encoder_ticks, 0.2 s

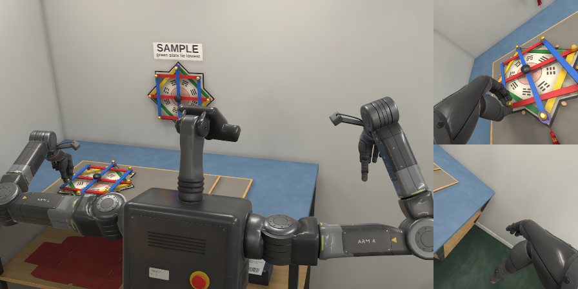R joints 106 81 -31 112 -85 115 -150, 365 -411 278, 0 0 -100, 100 0 0, 96, tips 15 -12 123, 21 106 124, 4 106 125, -13 107 122, -28 104 102. L joints 124 95 -97 85 84 -67 5, 460 632 73, 0 -1 -100, -97 -25 0, 6, tips 15 -35 125, 24 -57 125, 6 -54 125, -10 -41 59, -22 -41 54. Torso joints 138. Base. Camera -858 -352 853, 88 26 -39, 28 -96 -3
3251,2969,1694,3324,1077,3352,337,96,15,-12,123,21,106,124,4,106,125,-13,107,122,-28,104,102,3463,3129,950,3020,3008,1282,2101,6,15,-35,125,24,-57,125,6,-54,125,-10,-41,59,-22,-41,54,138,0,0,2048

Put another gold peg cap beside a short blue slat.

3251,2969,1694,3324,1077,3352,336,96,15,-12,123,21,106,124,4,106,125,-13,107,122,-28,104,102,3448,3112,949,2945,3031,1304,2043,0,15,-42,124,23,-53,124,6,-51,124,-10,-41,60,-21,-41,53,138,0,0,2048
